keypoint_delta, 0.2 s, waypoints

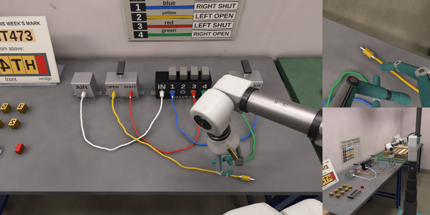R 218 684 304, 38 92 -6, -91 38 15, 43, tips 0 53 154, 13 8 200, -13 8 200. Base. Camera 1594, -1 78 63, 100 2 0

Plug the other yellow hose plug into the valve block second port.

R510503496498501491500500498t500500500i500500499m500500500 B500500500
